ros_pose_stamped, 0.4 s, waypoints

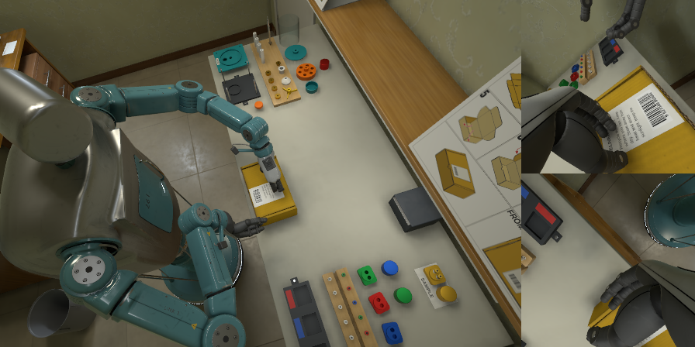R 413 -161 173, 95 0 -31, -31 0 -95, 38, tips 15 20 125, 21 73 125, 4 73 125. L 492 -2 89, 0 0 -100, -20 98 0, 31, tips 15 -24 125, 21 -70 125, 4 -70 125. Base. Camera 442 -428 993, 2 47 -88, 95 -28 -13
right_pose: {position: {x: 0.4135, y: -0.1609, z: 0.1730}, orientation: {x: -0.572, y: 0.572, z: -0.416, w: 0.415}}
right_gripper: {position: 0.0376}
right_thumb: {thumb_x: 0.0150, thumb_y: 0.0204, thumb_z: 0.1245}
right_index: {index_x: 0.0213, index_y: 0.0728, index_z: 0.1250}
right_middle: {middle_x: 0.0040, middle_y: 0.0731, middle_z: 0.1251}
left_pose: {position: {x: 0.4923, y: -0.0018, z: 0.0892}, orientation: {x: -0.099, y: 0.995, z: -0.002, w: 0.002}}
left_gripper: {position: 0.0315}
left_thumb: {thumb_x: 0.0147, thumb_y: -0.0236, thumb_z: 0.1245}
left_index: {index_x: 0.0210, index_y: -0.0697, index_z: 0.1252}
left_middle: {middle_x: 0.0035, middle_y: -0.0705, middle_z: 0.1247}
base: {forward: 0.0000, left: 0.0000, turn_left: 0.000}

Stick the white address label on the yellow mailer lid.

right_pose: {position: {x: 0.4134, y: -0.1607, z: 0.1731}, orientation: {x: -0.572, y: 0.572, z: -0.416, w: 0.415}}
right_gripper: {position: 0.0374}
right_index: {index_x: 0.0214, index_y: 0.0736, index_z: 0.1257}
right_middle: {middle_x: 0.0036, middle_y: 0.0733, middle_z: 0.1253}
left_pose: {position: {x: 0.4988, y: -0.0018, z: 0.0882}, orientation: {x: -0.099, y: 0.995, z: -0.001, w: 0.001}}
left_gripper: {position: 0.0311}
left_thumb: {thumb_x: 0.0148, thumb_y: -0.0235, thumb_z: 0.1245}
left_index: {index_x: 0.0210, index_y: -0.0696, index_z: 0.1253}
left_middle: {middle_x: 0.0045, middle_y: -0.0704, middle_z: 0.1257}
base: {forward: 0.0001, left: 0.0000, turn_left: 0.000}
